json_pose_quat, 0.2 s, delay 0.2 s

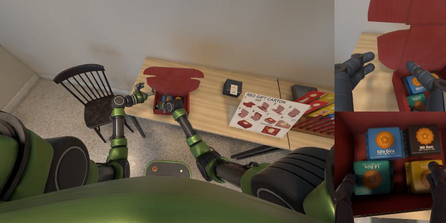R 554 38 855, 47 -8 -88, 0 -100 10, 126, tips 0 -74 146, 12 74 147, -12 74 147. L 612 169 996, 90 -24 -37, -26 -97 0, 56, tips 0 37 145, 12 -36 147, -12 -36 147. Base. Camera 95 4 1694, 44 3 -90, 7 -100 0
{"right": {"position": [0.554, 0.038, 0.855], "rotation": [0.047, 0.968, 0.014, 0.245], "gripper": 0.126, "thumb": [0.000, -0.074, 0.146], "index": [0.012, 0.074, 0.147], "middle": [-0.012, 0.074, 0.147]}, "left": {"position": [0.612, 0.169, 0.996], "rotation": [0.073, 0.822, -0.108, 0.554], "gripper": 0.056, "thumb": [0.000, 0.037, 0.145], "index": [0.012, -0.036, 0.147], "middle": [-0.012, -0.036, 0.147]}, "base": [0.000, 0.000, 0.000]}

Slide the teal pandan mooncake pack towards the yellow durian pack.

{"right": {"position": [0.554, 0.021, 0.850], "rotation": [0.050, 0.969, 0.014, 0.243], "thumb": [0.000, -0.077, 0.145], "middle": [-0.012, 0.073, 0.146]}}
